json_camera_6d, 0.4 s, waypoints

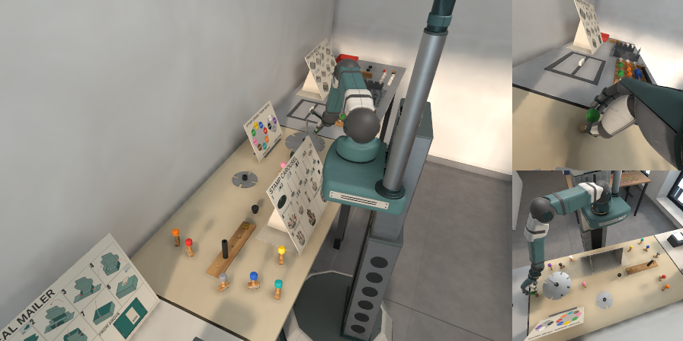R 330 -221 2056, -40 54 74, 56 -50 66, 31, tips 15 24 124, 24 69 126, 6 70 125. Base. Camera 1139, 1 -79 -61
{"arm": {"position": [0.330, -0.221, 2.056], "rotation": [-0.726, -0.680, 0.100, 0.558, -0.498, 0.664], "gripper": 0.031, "thumb": [0.015, 0.024, 0.124], "index": [0.024, 0.069, 0.126], "middle": [0.006, 0.070, 0.125]}, "base": [0.000, 0.000, 0.000]}

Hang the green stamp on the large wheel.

{"arm": {"position": [0.330, -0.221, 2.056], "rotation": [-0.726, -0.681, 0.100, 0.559, -0.498, 0.663], "gripper": 0.007, "thumb": [0.015, 0.030, 0.125], "index": [0.024, 0.059, 0.126], "middle": [0.006, 0.062, 0.125]}, "base": [0.000, 0.000, 0.000]}
